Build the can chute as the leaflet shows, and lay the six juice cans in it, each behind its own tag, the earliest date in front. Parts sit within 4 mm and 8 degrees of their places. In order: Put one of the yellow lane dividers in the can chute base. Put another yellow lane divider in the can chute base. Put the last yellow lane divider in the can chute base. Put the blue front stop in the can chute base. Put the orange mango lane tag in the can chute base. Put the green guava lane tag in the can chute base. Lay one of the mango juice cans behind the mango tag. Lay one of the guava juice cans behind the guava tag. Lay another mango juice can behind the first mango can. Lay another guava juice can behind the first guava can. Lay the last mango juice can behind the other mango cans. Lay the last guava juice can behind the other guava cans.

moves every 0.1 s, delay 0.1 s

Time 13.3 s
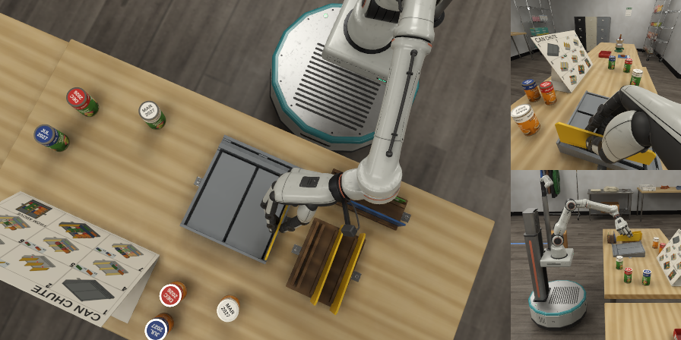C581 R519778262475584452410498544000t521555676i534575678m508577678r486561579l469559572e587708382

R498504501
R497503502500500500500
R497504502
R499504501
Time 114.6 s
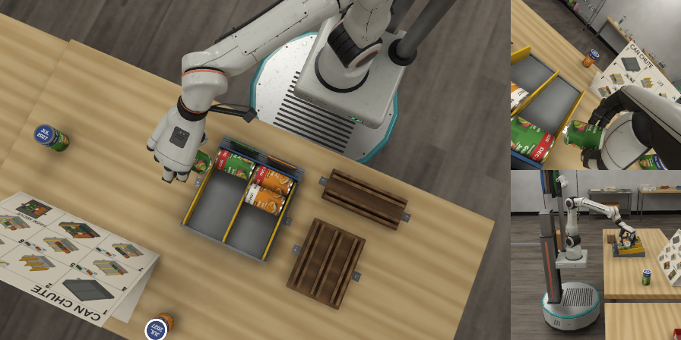C581 R464772302495600506455503411047t521530676i534598678m508599678r485560580l469559572e567700384

R515495482490499483500
R516497481491499482500
R516499479491499482500
R517503479491499483500
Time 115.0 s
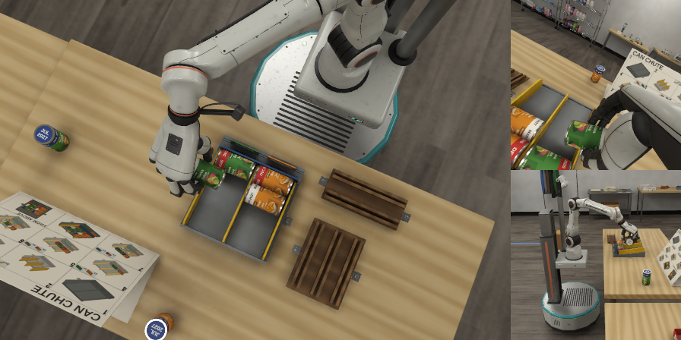C581 R472770292520598493458502409047t521530676i534598678m508599678r485560580l469559572e560701380

R517508480492499484500
R514512484493499486500
R508514490494499490500
R504512496496500493500
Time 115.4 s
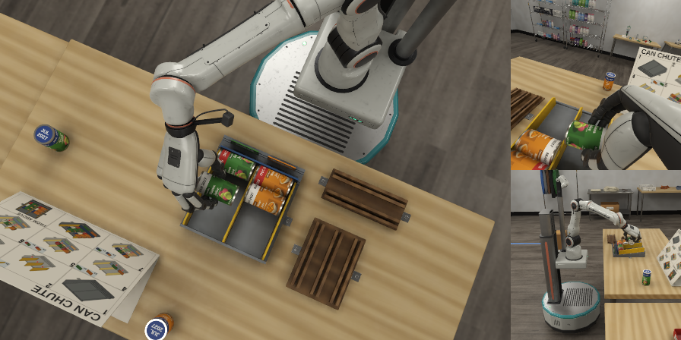C581 R480774283541590483460501408047t521530676i534598678m508599678r485560580l469559572e553702377

R502509500498500496500
R501505501499500498500
R500501501499501499500
hold
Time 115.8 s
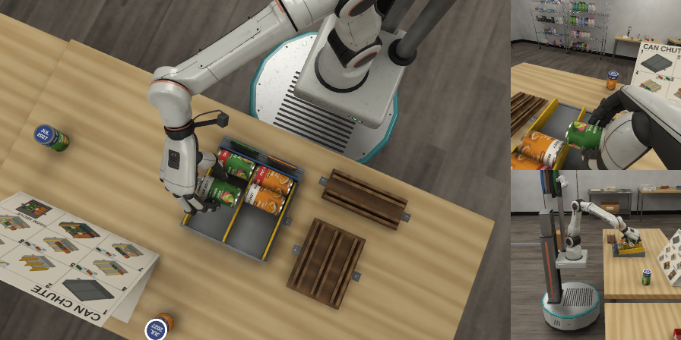C581 R480777283545587480460500408047t521530676i534598678m508599678r485560580l469559572e550703375

R501499501500500500500
hold
R501501501500500499500
R502503500500500498500t503522496i498486496m500490497r500501499
R502510500
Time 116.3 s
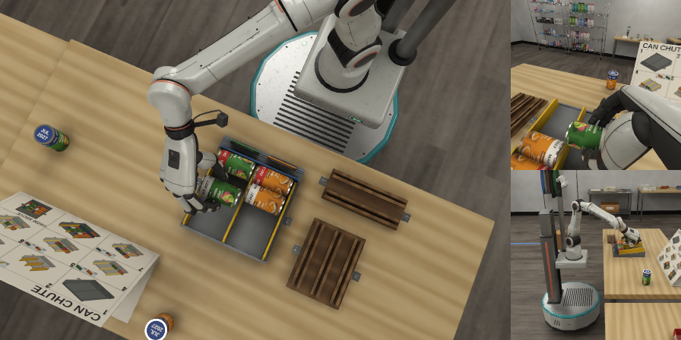C581 R480778283546586480460500408047t521530676i534598678m508599678r485560580l469559572e550703375

R501520500
R500524501
R500521501
R500515501499500500500
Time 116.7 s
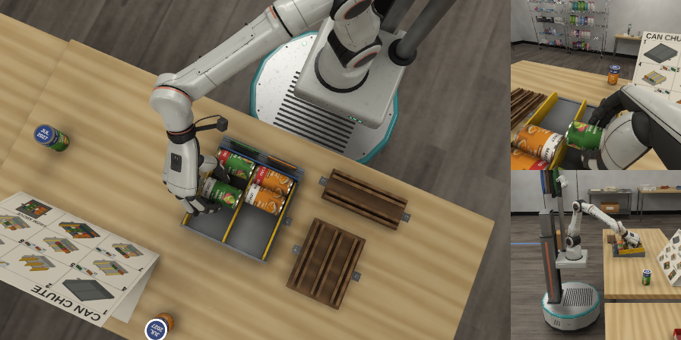C581 R481787283547586480460501408047t521529677i534597678m509598678r486561579l469559572e548704374

R501509501
R501504501500500500500
hold
hold
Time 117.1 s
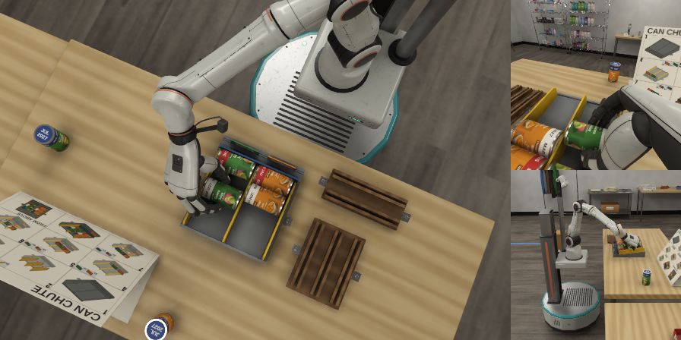C581 R481790283548586480460500408047t521529677i534597678m509598678r486561579l469559572e546704374

Rt502512498i499494499m500496499
Rt499500500i500499500m500500501
R501499500t500499500i500501500m500501500
R501498500t500499500i500502500m500502500
R500495500t500499500i500502500m500502500
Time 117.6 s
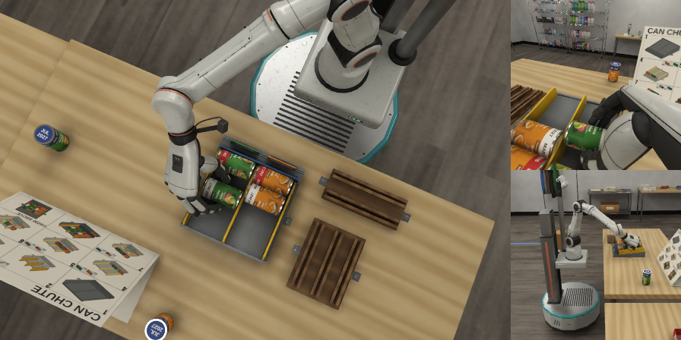C581 R481790283547586480460500408050t521527677i534598678m509599678r486561579l469559572e546704374

R500492501t500498500i500503500m500503500
R501484501t500493500i500510500m500509500r500500504l501497503
R501475500t500490500i500514500m500513500r500498505l501496505
R501466498501499503500t500493500r500497510l501497508
